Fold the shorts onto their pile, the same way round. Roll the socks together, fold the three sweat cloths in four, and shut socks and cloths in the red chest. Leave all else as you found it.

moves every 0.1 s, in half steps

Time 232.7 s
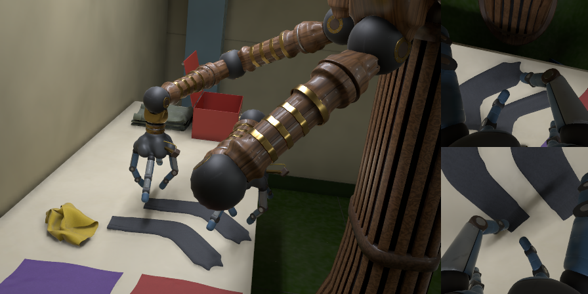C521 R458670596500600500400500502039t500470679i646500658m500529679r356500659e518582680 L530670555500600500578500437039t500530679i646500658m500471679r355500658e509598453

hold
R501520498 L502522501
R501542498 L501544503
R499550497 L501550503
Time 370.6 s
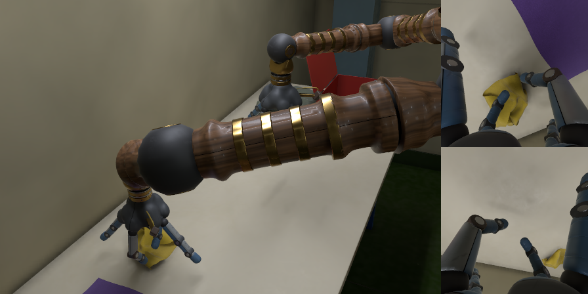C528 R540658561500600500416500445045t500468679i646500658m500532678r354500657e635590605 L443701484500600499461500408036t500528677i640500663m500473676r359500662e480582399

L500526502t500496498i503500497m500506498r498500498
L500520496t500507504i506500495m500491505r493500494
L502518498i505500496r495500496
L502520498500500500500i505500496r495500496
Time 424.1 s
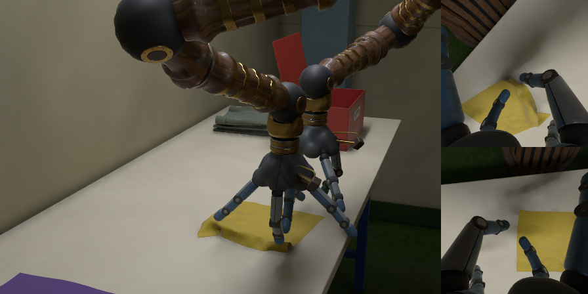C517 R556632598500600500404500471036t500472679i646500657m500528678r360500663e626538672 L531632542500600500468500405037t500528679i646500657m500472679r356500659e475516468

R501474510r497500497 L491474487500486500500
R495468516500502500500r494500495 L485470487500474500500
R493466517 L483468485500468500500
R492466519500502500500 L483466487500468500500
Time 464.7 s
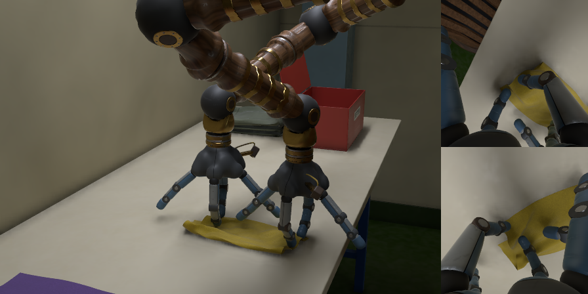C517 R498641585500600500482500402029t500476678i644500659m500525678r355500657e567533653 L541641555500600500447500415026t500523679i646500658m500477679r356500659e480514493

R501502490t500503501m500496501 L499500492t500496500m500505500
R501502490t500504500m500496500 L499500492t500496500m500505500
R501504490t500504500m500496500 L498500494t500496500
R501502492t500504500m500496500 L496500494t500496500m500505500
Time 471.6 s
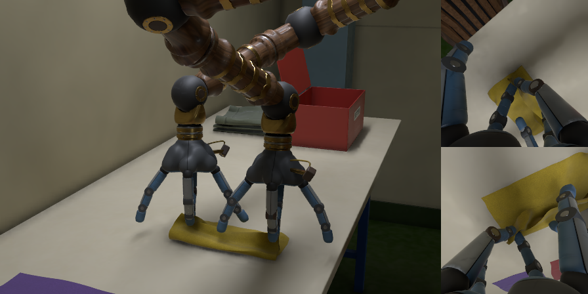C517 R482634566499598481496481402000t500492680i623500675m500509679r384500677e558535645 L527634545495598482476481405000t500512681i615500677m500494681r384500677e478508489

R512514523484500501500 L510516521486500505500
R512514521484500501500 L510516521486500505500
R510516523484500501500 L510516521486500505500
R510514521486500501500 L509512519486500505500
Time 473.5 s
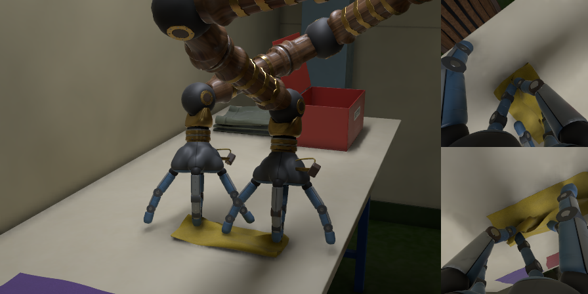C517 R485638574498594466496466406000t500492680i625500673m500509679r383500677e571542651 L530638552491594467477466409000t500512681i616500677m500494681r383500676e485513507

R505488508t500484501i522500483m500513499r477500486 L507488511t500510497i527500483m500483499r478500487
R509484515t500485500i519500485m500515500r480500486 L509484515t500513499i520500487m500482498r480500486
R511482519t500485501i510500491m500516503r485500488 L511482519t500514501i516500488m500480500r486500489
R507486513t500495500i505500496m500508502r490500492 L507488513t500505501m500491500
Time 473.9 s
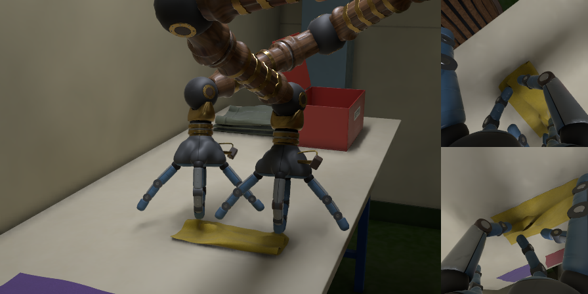C517 R486635577498594466496466406025t500477679i643500660m500522678r360500662e573539654 L532635556491594467477466409025t500524679i642500661m500479678r359500661e486511509

Rt500499500i504500496m500502501 Lm500497501r495500496
Li501500499
Lt500499500
Lm500501500
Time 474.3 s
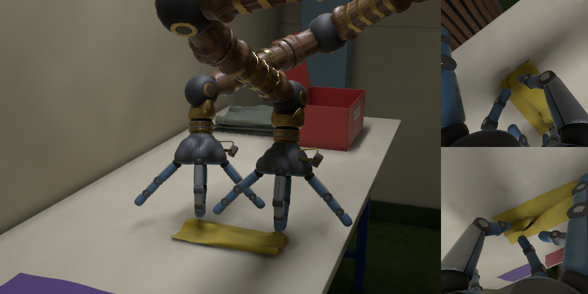C517 R487634578498594466496466406029t500476679i643500660m500524679r353500657e573539654 L532634557491594467477466409029t500524679i646500658m500476679r354500657e486511510

hold
R502488502 L504488500e500490504
R501470508 L508470505e499478508
R501456512 L511456507
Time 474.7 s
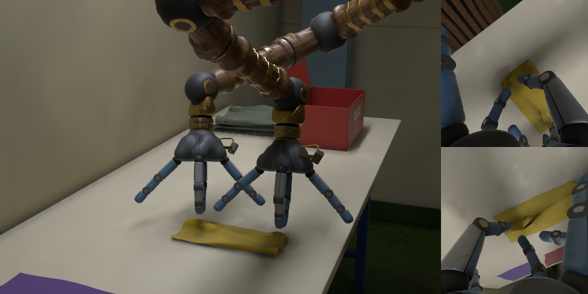C517 R487632579498594466496466406029t500476679i643500660m500524679r354500657e574538656 L533631557492594467477466409028t500524679i646500658m500476679r354500657e486509511

R501452512 L511454509
R501454512504504498500 L507456492504496500500
R501456510510508497500e487464511 L495458461510490499500
R501456508514512497500e481458509 L485460439514484499500e458464418
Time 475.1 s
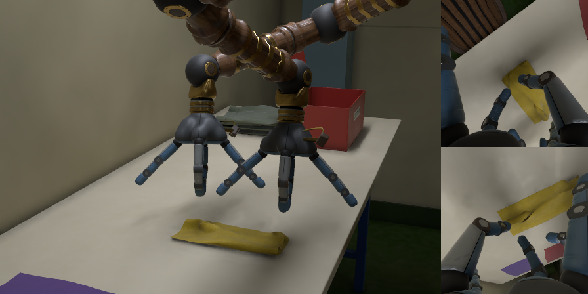C517 R487622582498595469493469405028t500476679i643500660m500524679r354500657e574531659 L534622555492595470481469407028t500524679i646500658m500476679r354500657e483503505

R501456508514514497500e481460507 L481460432514482499500e459464409
R501456510514514497500 L483460434514482497500e464468401
R503456512514512495500 L485460439514482497500e470470399
R503456512514512495500 L487460439514482499500e474468396
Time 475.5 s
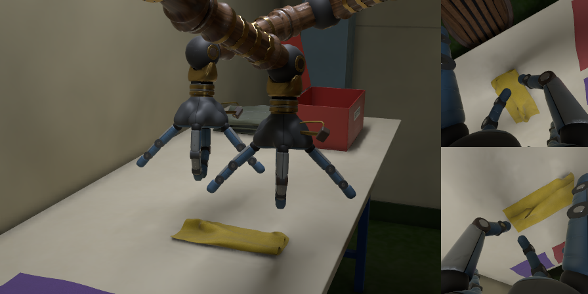C517 R487612585497598480482480404028t500476679i643500660m500524679r354500657e570522661 L530613542497598481493481402028t500524679i646500658m500476679r354500657e474495484

R501456514516514497500 L485462437514482499500e482472394
R501456512516514497500 L485462437514484499500e487470391
R501456508514514495500e486484497 L485462435514484499500e493468387
R501456510514512495500e475464492 L485460435514482499500
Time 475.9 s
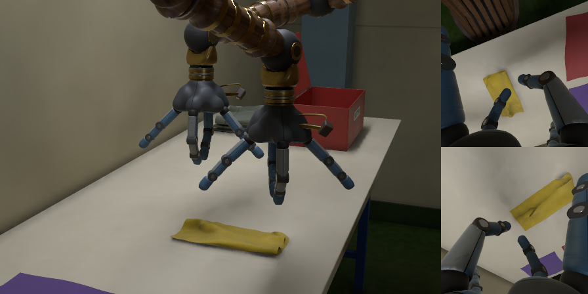C517 R487603589498600492471491405028t500476679i643500660m500524679r354500657e567515661 L526605528499600492506492400028t500524679i646500658m500476679r354500657e471488460

R501456512516512495500 L485460437514482499500
R501466510512510497500 L490472451510486499500
R502484502 L496486476
hold
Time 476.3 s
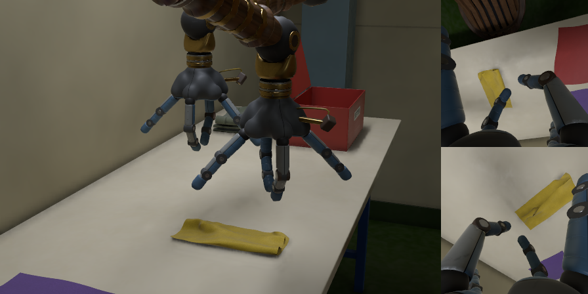C517 R487596591500600500465500406028t500476679i643500660m500524679r354500657e564508660 L524598518500600500516500401028t500524679i646500658m500476679r354500657e473483440

R502502502500500500500
R502500502 L502500502500500500500
L502500500
hold
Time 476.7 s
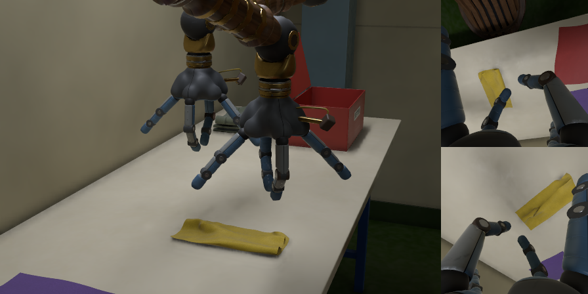C517 R487596592500600500465500406028t500476679i643500660m500524679r354500657e564508660 L524598519500600500516500401028t500524679i646500658m500476679r354500657e473483440

hold
R496524474500490500500t500499500m500502500 L501522514500510500500t500502500m500498500
R488548451500480500500 L500544530500520500500
R483558440500478500500 L499550536500522500500
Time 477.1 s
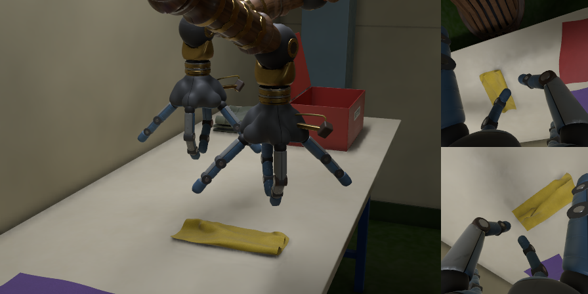C517 R486602586500600499472500404030t500475679i643500660m500525679r354500657e560511657 L524603522500600500509500400030t500525679i646500658m500475679r354500657e472487445

R482554442502478500500t500499500e455526454 L499548534500522500500e496526550
R487554441500478502500e457522455 L499548534500522500500e498524550
R487552441500478502500e464528453 L501548534502522500500e496528548
R488554443500478502500e464534449 L503548534502522502500e501532544
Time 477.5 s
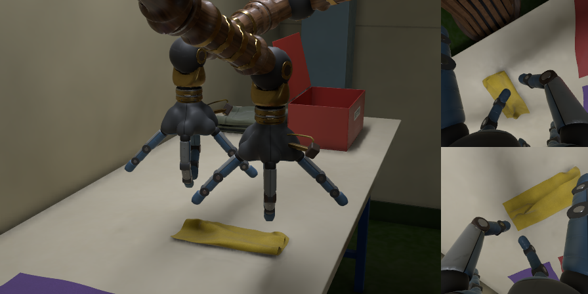C517 R481614573500600500488500401032t500474679i643500660m500526679r354500657e551517646 L523615530500600500492500400032t500526679i646500658m500474679r354500657e472493456

R488554445500478502500 L501548532500522502500e501532542
R489550459 L502546524e503536532
R492544471500496502500 L505544516502504500500e504536520
R494542477 L509542513e505536514
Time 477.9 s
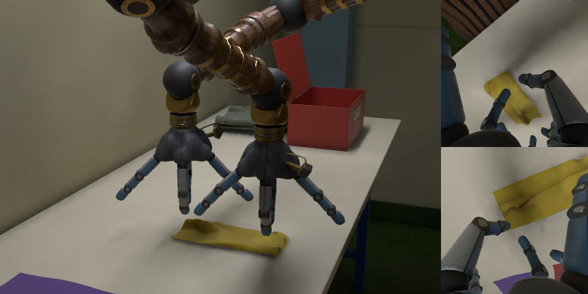C517 R479626564500600500499500400032t500474679i643500660m500526679r354500657e545523637 L523626536500600500481500402032t500526679i646500658m500474679r354500657e472501464

R496542478 L509542515e507536519
R496542480 L509542513
R495542482 L505542512
R497534488 L503534508
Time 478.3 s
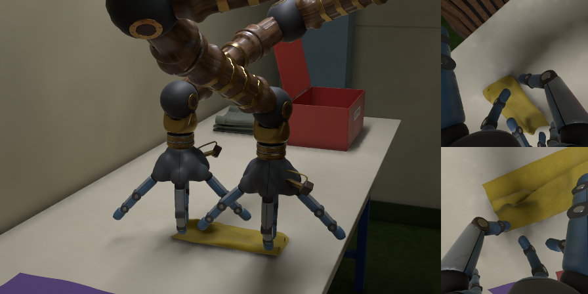C517 R477636559500600500499500400032t500474679i643500660m500526679r354500657e543529631 L524635539500600500481500402032t500526679i646500658m500474679r354500657e474509468

R500526496 L504526502
R502522500 L502522498
R502518500 L502520498
R502510500
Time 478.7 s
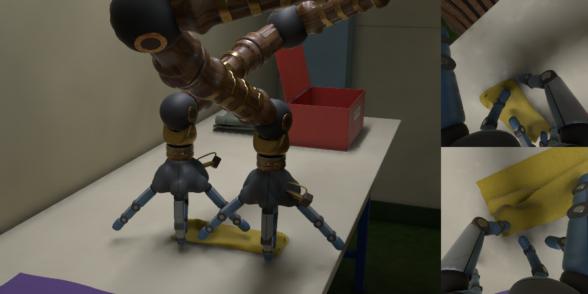C517 R477641559500600500499500400032t500474679i643500660m500526679r354500657e544532629 L525641539500600500481500402032t500526679i646500658m500474679r354500657e475513468

L502502500
hold
Rt500499501
Rt500501501i503500497m500497500 Lt500497500m500503500
R502502500t500504501m500495500 L502498502t500495500m500505500
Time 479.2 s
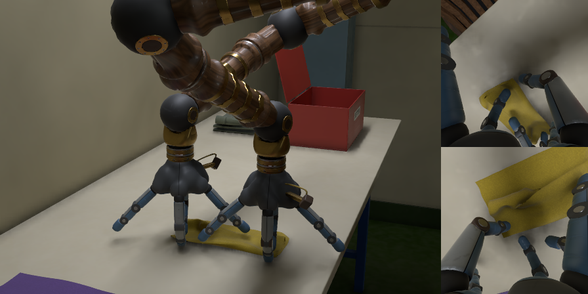C517 R477641559500600500499500400031t500475678i643500660m500526679r354500657e544532629 L525641539500600500481500402031t500525679i646500658m500475679r354500657e475514468

R502502504 L502498504t500495500
R504502506t500504500m500495500 L504500506t500495500m500505500
R504502504t500504500m500495500 L504500506t500495500m500505500
R504502504t500504501m500495500 L504498506t500495500m500505500e499494512
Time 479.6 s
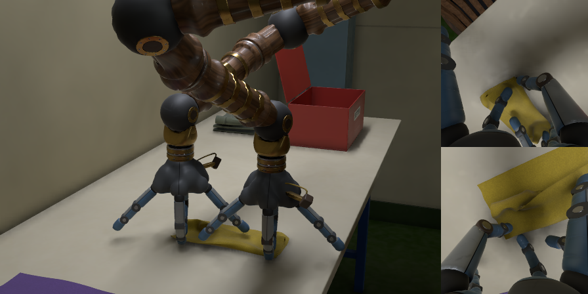C517 R477641560500600500499500400018t500482678i642500661m500520679r354500657e544532630 L525641540500600500481500402018t500519679i646500658m500481679r354500657e475514469

R504500506m500495500 L504498506t500495500m500505500
R504500506t500503501m500495500 L504500506t500495500m500505500
R502502506t500504501m500495500 L504500506t500495500m500505500
R502502506t500504501m500494500 L504498504t500495500m500505500
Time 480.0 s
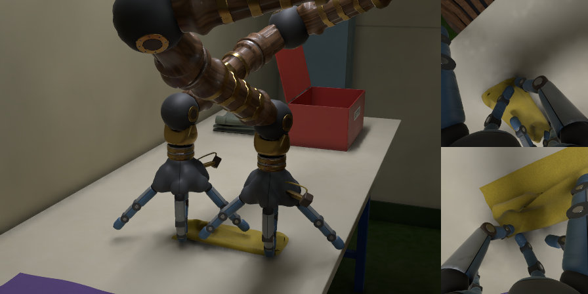C517 R477641561500600500499500400007t500488678i642500661m500514679r354500657e545533631 L525641542500600500481500402007t500513679i646500658m500487679r354500657e475513471

R502502506t500504501m500494500e498496500 L504498504t500495500m500505500
R502502504t500505500m500494499 L502500502t500494500m500506500
Rt500505500m500493501 Lt500494500m500507501
Rt500504500m500492501 Lt500493500m500507501
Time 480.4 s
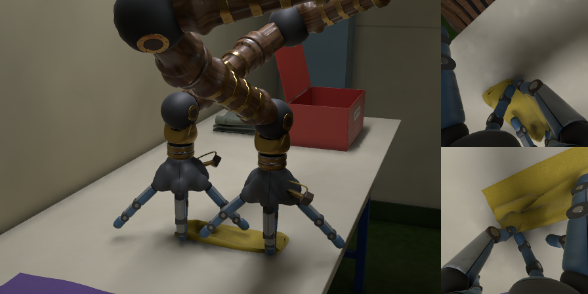C517 R477641562499600500499500400000t500491680i642500661m500511681r354500657e545531632 L525641543500600500481500402000t500509681i646500658m500490681r354500657e475513472

Rt500510494i502500498m500484491r503500503 Lt500491496i499500501m500510494r501500501
Rt500522487i499500501m500472481r507500506 Lt500482489i494500505m500523487r506500505
Rt500529481i495500504m500462473r507500506 Lt500474483i493500506m500535477r508500506
Rt500527483i493500506m500462475r508500506 Lt500473482i492500506m500538475r508500506
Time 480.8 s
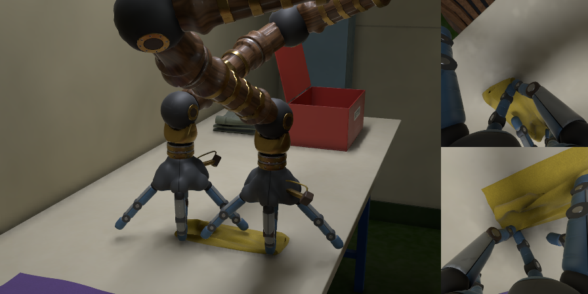C517 R477641562500600500499500400000t500491681i640500663m500510682r359500662e545531632 L525641543500600501481501402000t500505680i642500661m500494681r359500661e475513472

Ri492500506r508500506 Li492500506r508500506
Ri493500505m500462474r508500506 Lt500476484i492500506r508500506
Rt500528482i495500503r508500505 Li492500505r508500505
Rr508500505 Li492500505r508500505
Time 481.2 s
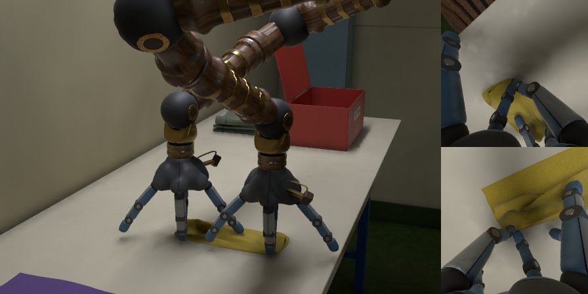C517 R477641562500600499499499400000t500490681i628500671m500508682r368500668e545531632 L525641543500600501481501402000t500506680i633500668m500494682r368500668e475513472

Ri501500499r508500505 L502504500i492500505m500536475r508500505
R504500502r508500505 L502496500i492500505r508500505
R504488502r509500505 L502484500i491500505r508500504
R502476502r506500503 L502474500i493500504r509500504
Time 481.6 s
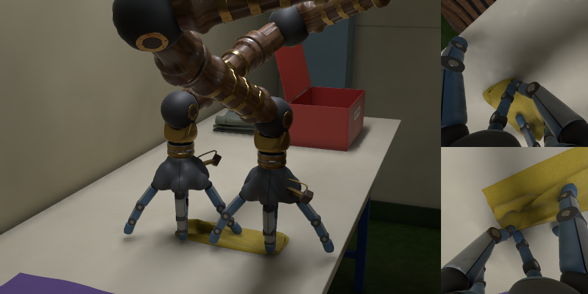C517 R477640562500600500499500400000t500490681i624500674m500508682r377500674e545531632 L525639543500600500481500402000t500506680i623500674m500493682r377500673e475512471

R502468500 L502470500i495500502r507500504
R504476498r503500501 L502478498i496500502
Rr503500501 Li497500501
R502498500r503500501 Li498500501
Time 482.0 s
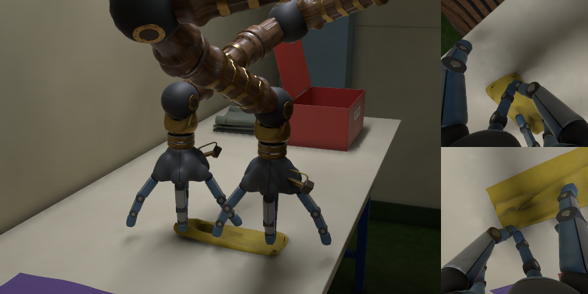C517 R477635562499600500499500400000t500490681i624500674m500508682r383500676e545529634 L525635543500600500481500402000t500506680i617500677m500493682r384500677e474510471

L502500500t500500499i506500497m500501497r493500496
Li516500491r483500491
Li521500487r479500487
Lt500496497i518500488m500507495r482500488
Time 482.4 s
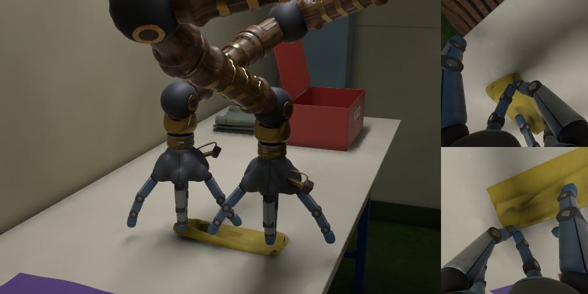C517 R477636562500600500499500400000t500490681i624500674m500508682r384500677e545529634 L525635543500600500481500402000t500507680i629500670m500491681r370500670e474510471

Lt500494497i505500497m500509495r496500497
Lt500496498i499500501m500507496
Lt500497499i499500501m500506497r501500500
Lt500499498i503500498m500504497r497500497
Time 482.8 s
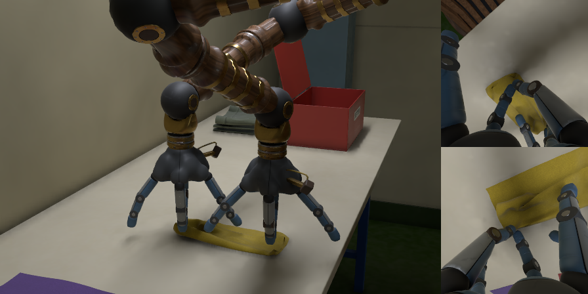C517 R477636562500600500499500400000t500490681i624500674m500508682r384500677e545529634 L525635543500600500481500402000t500507680i635500666m500491681r365500666e474510471

Li506500496r494500495
Li506500495r494500496
Lt500496498i501500499m500507496r498500499
Lt500497498i499500500r502500502
